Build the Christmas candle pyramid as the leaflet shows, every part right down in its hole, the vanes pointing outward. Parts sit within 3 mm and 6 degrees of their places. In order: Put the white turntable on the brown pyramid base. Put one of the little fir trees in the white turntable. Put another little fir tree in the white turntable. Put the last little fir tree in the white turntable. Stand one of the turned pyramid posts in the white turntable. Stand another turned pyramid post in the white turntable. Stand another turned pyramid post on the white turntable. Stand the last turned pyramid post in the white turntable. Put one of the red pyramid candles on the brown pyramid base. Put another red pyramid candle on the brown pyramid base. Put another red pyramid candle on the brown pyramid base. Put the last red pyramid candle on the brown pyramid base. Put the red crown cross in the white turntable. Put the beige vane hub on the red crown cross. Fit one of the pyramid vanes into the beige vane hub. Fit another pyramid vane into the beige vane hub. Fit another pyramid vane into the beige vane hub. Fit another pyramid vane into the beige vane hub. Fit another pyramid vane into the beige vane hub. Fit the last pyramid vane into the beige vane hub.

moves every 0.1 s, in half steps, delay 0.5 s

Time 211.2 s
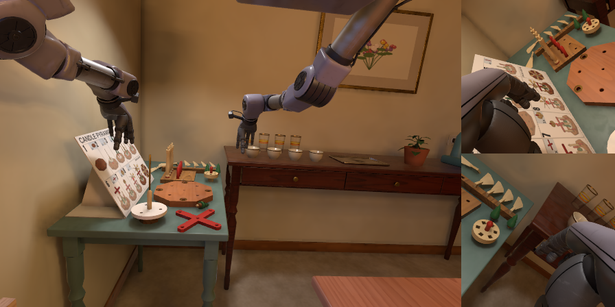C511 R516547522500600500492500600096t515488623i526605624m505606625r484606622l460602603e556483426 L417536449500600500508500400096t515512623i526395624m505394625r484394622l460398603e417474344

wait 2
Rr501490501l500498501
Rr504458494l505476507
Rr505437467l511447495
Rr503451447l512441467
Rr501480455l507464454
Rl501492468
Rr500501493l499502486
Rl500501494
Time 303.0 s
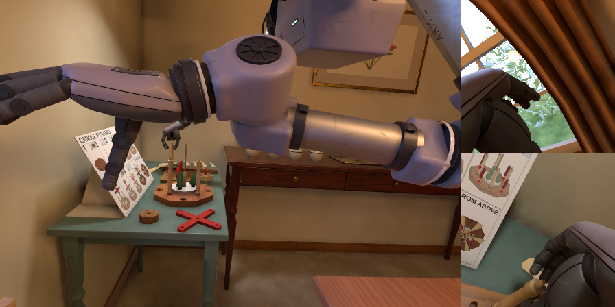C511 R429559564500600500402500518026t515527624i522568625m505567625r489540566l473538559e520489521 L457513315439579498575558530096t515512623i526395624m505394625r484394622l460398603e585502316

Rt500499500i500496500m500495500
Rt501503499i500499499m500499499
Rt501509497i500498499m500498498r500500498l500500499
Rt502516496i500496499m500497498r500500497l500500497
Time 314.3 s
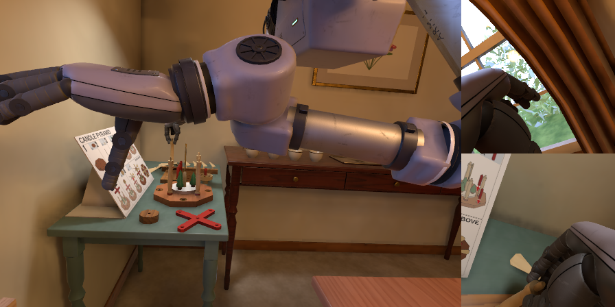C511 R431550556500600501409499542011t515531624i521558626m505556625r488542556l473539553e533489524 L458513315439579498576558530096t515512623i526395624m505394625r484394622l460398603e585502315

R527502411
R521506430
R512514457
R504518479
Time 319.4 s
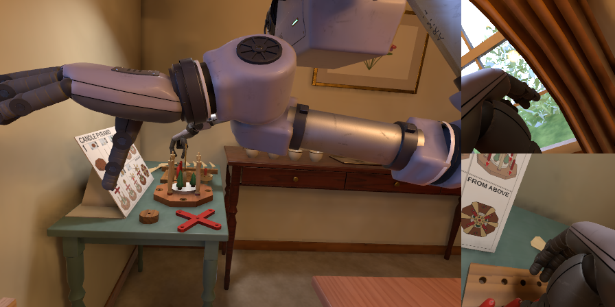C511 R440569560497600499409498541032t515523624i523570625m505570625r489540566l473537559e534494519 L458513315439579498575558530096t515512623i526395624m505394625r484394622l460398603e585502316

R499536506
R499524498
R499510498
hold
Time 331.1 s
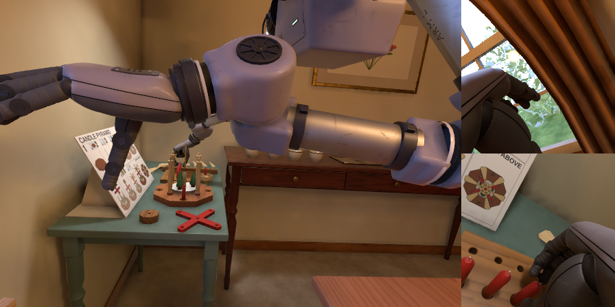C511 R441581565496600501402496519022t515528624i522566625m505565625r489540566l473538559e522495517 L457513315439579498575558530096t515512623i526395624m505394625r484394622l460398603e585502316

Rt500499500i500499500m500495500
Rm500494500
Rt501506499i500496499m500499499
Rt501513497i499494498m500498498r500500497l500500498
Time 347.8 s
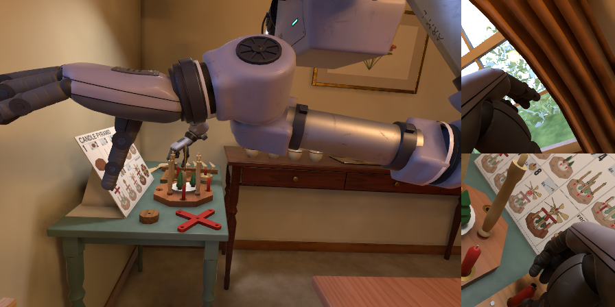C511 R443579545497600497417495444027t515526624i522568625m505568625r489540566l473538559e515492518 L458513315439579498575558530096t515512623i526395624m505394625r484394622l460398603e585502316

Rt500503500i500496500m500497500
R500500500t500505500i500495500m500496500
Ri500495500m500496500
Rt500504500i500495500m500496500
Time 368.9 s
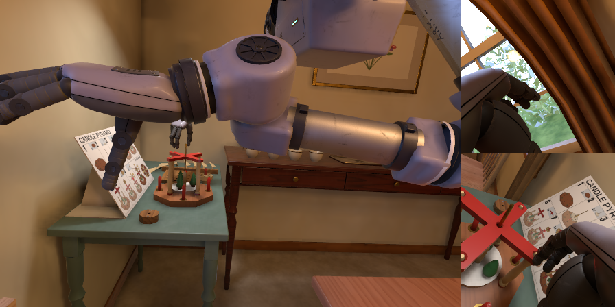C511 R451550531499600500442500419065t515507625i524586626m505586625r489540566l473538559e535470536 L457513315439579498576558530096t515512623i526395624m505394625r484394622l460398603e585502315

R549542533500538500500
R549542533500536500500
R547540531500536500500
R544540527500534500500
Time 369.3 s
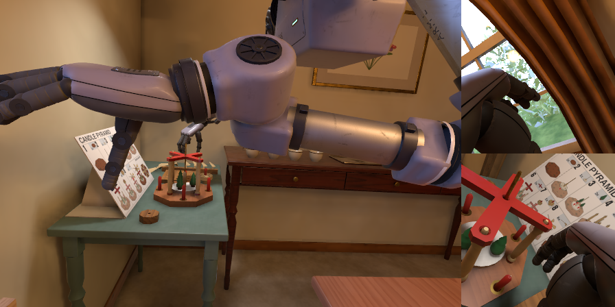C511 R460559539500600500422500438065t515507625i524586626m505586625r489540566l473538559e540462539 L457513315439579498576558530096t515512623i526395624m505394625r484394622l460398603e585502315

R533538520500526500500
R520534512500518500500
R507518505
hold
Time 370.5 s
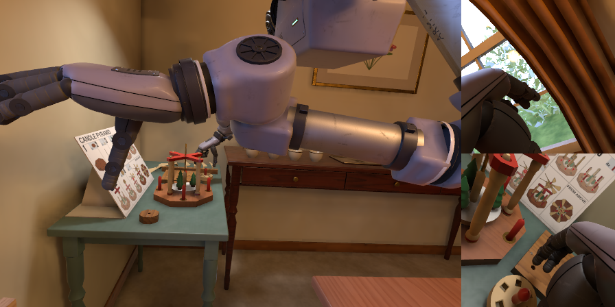C511 R475575549500600500403500475064t515507625i524586626m505586625r489540566l473538559e550468536 L457513315439579498575558530096t515512623i526395624m505394625r484394622l460398603e585502316

Rt500503500i499494500m500495500
R500504500t500503500i500495500
Rt501503499i500496499m500498499
Rt501509498i500494498m500496498r500500498l500500499
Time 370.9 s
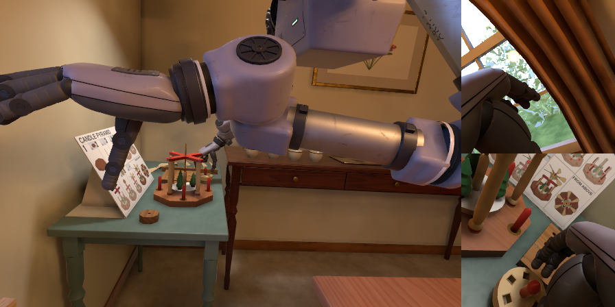C511 R475582549500600500403500476043t515517625i523577626m505574626r489540566l473538559e551478531 L458513314439579498575558530096t515512623i526395624m505394625r484394622l460398603e585502316

Rt500501500i500496500m500498500r500499500l500500501
Rt500502501i500497501m500497501r500500501l500500501
Rt500502501i500497501m500497501
Rt500504500i499494500m500495500
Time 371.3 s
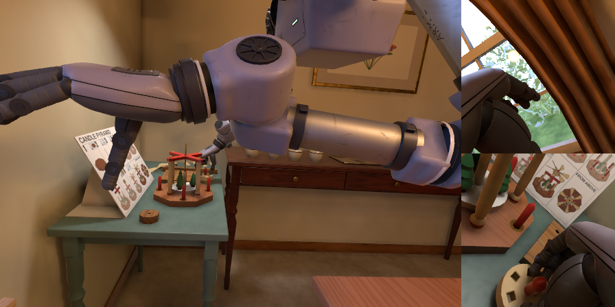C511 R475584549500600500403500476032t515523625i522570626m505569625r489540566l473538559e551480529 L457513315439579498575558530096t515512623i526395624m505394625r484394622l460398603e585502316

Rt500505500i499493500m500495500
Rt500505500i499493500m500495500
Rt500505500i499493499m500495500
Rt500505500i499493499m500495500
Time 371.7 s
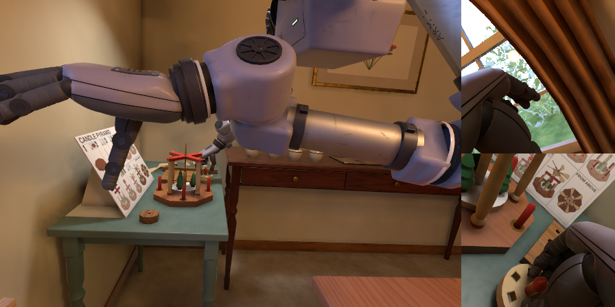C511 R476584549500600500403500476023t515527625i522565626m505566625r489540566l473538560e551480529 L457513315439579498575558530096t515512623i526395624m505394625r484394622l460398603e585502316

Rt500500499i500498499m500495500
Rt500500499m500495500
Rm500495500
Rt501507499i500496499m500499499l500500499
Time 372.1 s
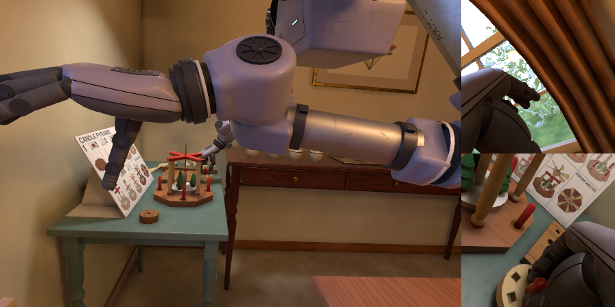C511 R475584549500600500403500476011t515532625i521557626m505559625r489540566l473538560e551480529 L457513315439579498575558530096t515512623i526395624m505394625r484394622l460398603e585502316

Rt501513497i499494498m500498498r500500497l500500498
Rt501514496i499493498l500500497
R500498500t501511497m500496498r500500497
R494486499r500500497l500500498
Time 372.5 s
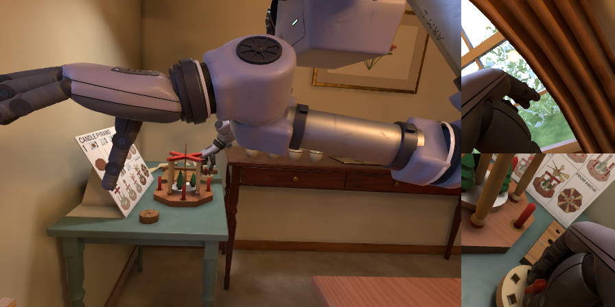C511 R476584549500600500403500476009t515531624i521556625m505554626r489540566l473538560e551480529 L457513315439579498575558530096t515512623i526395624m505394625r484394622l460398603e585502316

R486470498i499492497m500495497r500500497l500500498
R465456494t502511497r500500497l500500498
R446446489r500501497l500500498
R431436480500506500500t502512497l500501498
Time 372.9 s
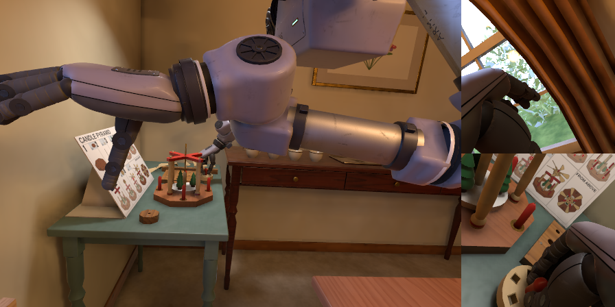C511 R476584549500600500403500476007t515534624i521556626m505555625r489540563l473538557e551480529 L457513315439579498575558530096t515512623i526395624m505394625r484394622l460398603e585502316

R426428477500514500500t502513496r500501497l500501498
R428424470500524500500l500501498
R434426465498532501500t502515495i499491497m500495497r500501498l500501498
R441424457498536501500r500501499
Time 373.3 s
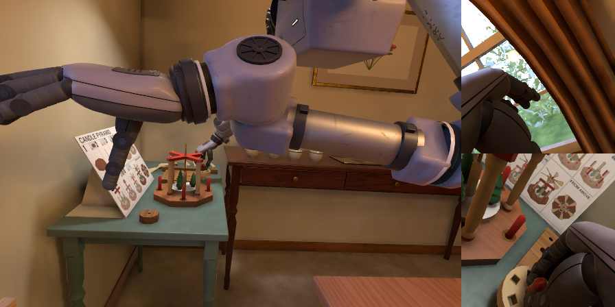C511 R469575548500600500403500476006t515533624i521555626m505554625r488541559l473538555e550475533 L458513315439579498575558530096t515512623i526395624m505394625r484394622l460398603e585502316

R447418448500538503500l500501499
R456414438501540502500
R470414432500540500500
R486420427498538501500
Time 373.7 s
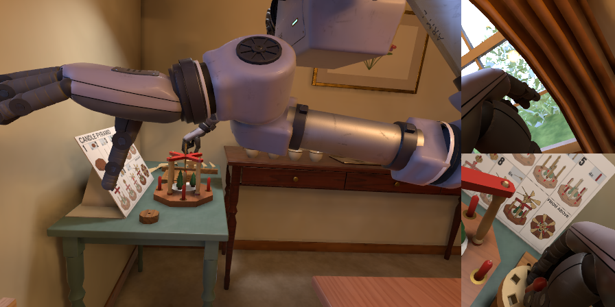C511 R454560542501600500400501491006t515534624i521556626m505554625r488542556l473539552e548471535 L457513315439579498575558530096t515512623i526395624m505394625r484394622l460398603e585502316

R501420420498538501500
R523432416500538500500
R540442418500538500500
R553456425497536500500
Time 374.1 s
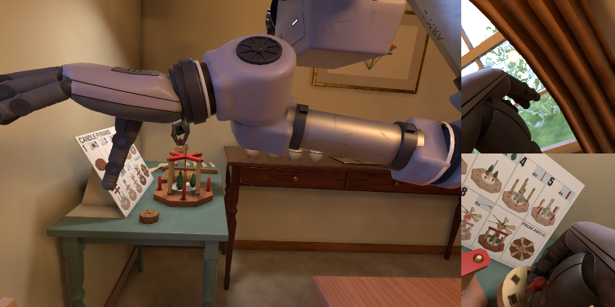C511 R445542529501600500402501519006t515534624i521556626m505554624r488543556l472540551e546467537 L457513315439579498575558530096t515512623i526395624m505394625r484394622l460398603e585502316

R556472438499530498500
R543494461500520497500
R526514475499512498500
R511516491500506497500
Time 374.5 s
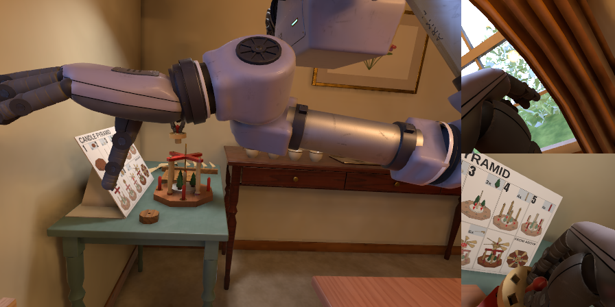C511 R448527513499600500411499545006t515534624i521556626m505554624r488543556l472540551e547474534 L457513315439579498575558530096t515512623i526395624m505394625r484394622l460398603e585502316

hold
R500502500
hold
hold
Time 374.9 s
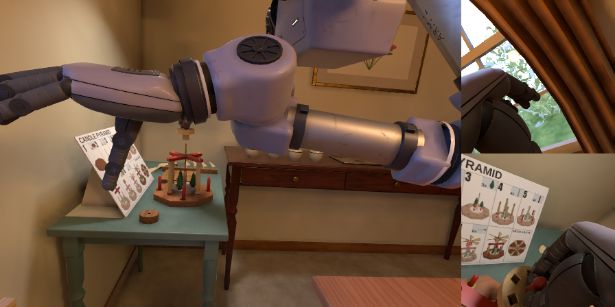C511 R457525503499600500419499559006t515534624i521556626m505554624r488543556l472540551e554495516 L458513314439579498575559530096t515512623i526395624m505394625r484394622l460398603e585502316

R502502499498502504500
R503504500498504507500
R504506502496506508500
R501504502495506509500i499490496m500495498
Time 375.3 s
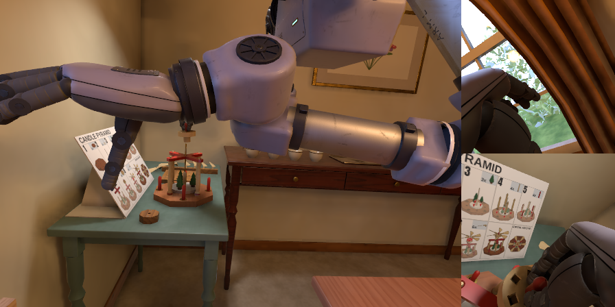C511 R458526503500600500420500560006t515534624i521556626m505554624r488543556l472540551e554498513 L458513315439579498575558530096t515512623i526395624m505394625r484394622l460398603e585502316

R501506502498504507500
R500508500
R499512498
R500512500
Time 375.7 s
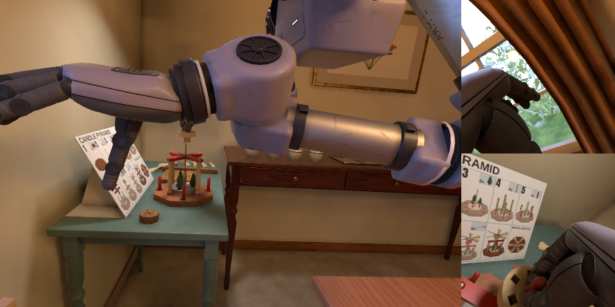C511 R458526503496600499422498562006t515534624i521556626m505554624r488543556l472540551e556496514 L458513315439579498576558530096t515512623i526395624m505394625r484394622l460398603e585502315

R501510502
R500510500
R500510500
R499510498
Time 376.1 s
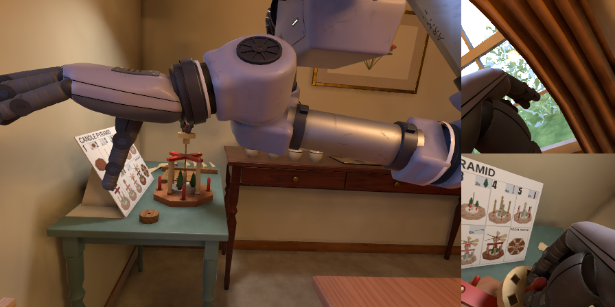C511 R458528503493600498423496563006t515534624i521556626m505554625r488543556l472540551e558497513 L457513314439579498575558530096t515512623i526395624m505394625r484394622l460398603e585502316

R500510500
R500512500
R500512500
R500510500
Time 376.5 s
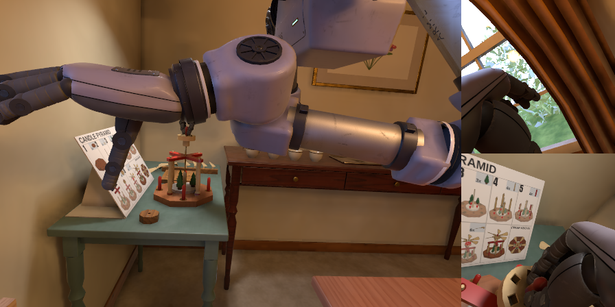C511 R458530503493600498423496563006t515534624i521556626m505554625r488543556l472540551e559498511 L457513315439579498575558530096t515512623i526395624m505394625r484394622l460398603e585502316

R500506500
hold
hold
R500502500t501512497i499491497m500496499
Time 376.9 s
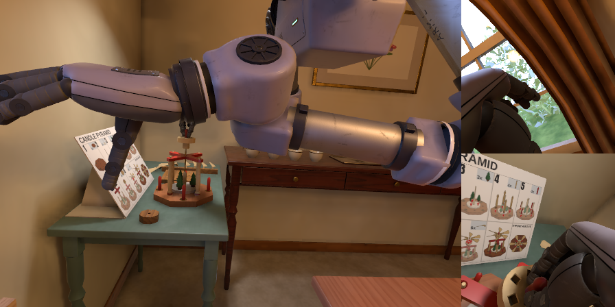C511 R458533503493600498423496563006t515534624i521556626m505554625r488543556l472540551e560500508 L458513315439579498575558530096t515512623i526395624m505394625r484394622l460398603e585502316

Rt501505499i500496499m500498500
Rt501500500i500501500m500500499
Rt500500499m500501500
Rt500500499i500501500m500501500
Rt500499500i500501500m500502500
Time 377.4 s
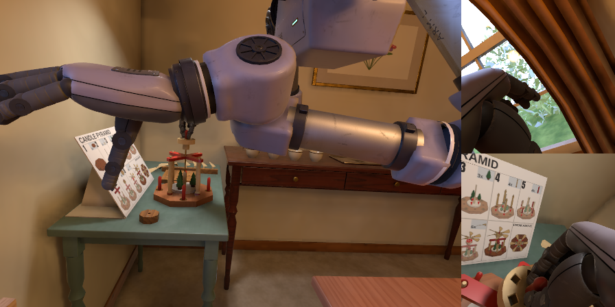C511 R458533503493600498423496563007t515534625i521556626m505554625r488543556l472540551e560501507 L457513315439579498575558530096t515512623i526395624m505394625r484394622l460398603e585502316

Rt500498500i500502500m500503500
Rt500494500i501507499m500508500r500499502l500499502
Rt500490500i501510499m500511500r500499505l500499504
Ri501510500m500510500r500497506l501498505
Rt500496500r500498506l500499505
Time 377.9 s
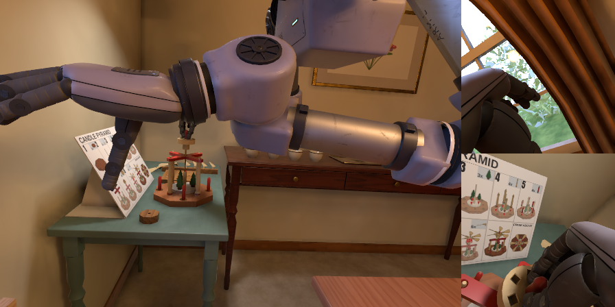C511 R458533503493600498423496563009t515532624i521558626m505555625r488543556l472540551e560501507 L457513315439579498575558530096t515512623i526395624m505394625r484394622l460398603e585502316

Rt500501500i500502500r500499505l500499504
R500498500
R500484500
R503468500r500500501l500500501
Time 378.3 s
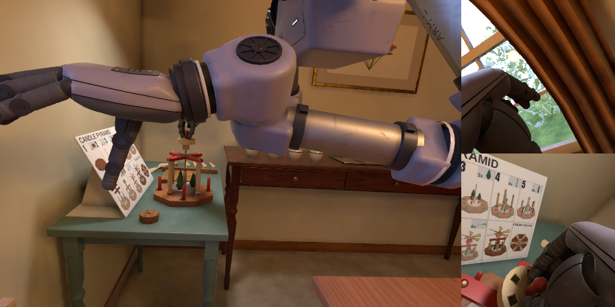C511 R458534503493600498423496563026t515524624i522566625m505565625r488541559l473539554e560501507 L457513315439579498575558530096t515512623i526395624m505394625r484394622l460398603e585502316

R501460504500502500500
R497462510502504499500
R483468521503508500500
R472474532504512499500
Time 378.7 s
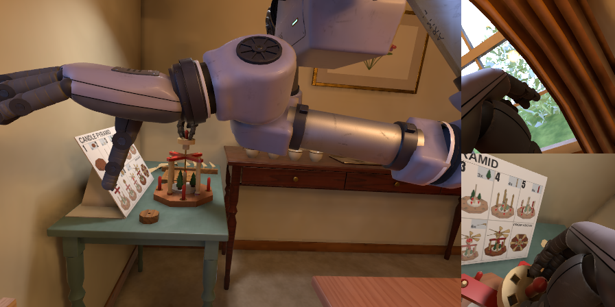C511 R458533503493600498423496564031t515524624i522569625m505569625r489540565l473538559e559500508 L457513315439579498575558530096t515512623i526395624m505394625r484394622l460398603e585502316

R465484543507514499500
R463496544507512499500
R475504530504508499500
R490502513
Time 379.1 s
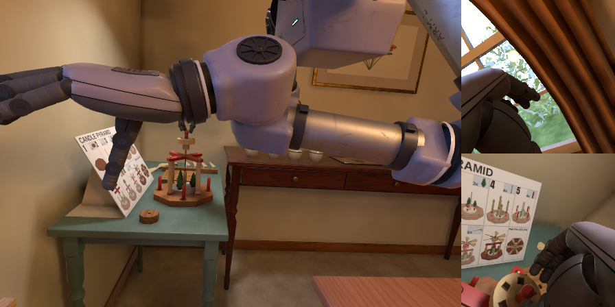C511 R458525504493600498424496565030t515524624i522569625m505569625r489540566l473538559e556493517 L457513315439579498576558530096t515512623i526395624m505394625r484394622l460398603e585502315

hold
hold
hold
B498496503
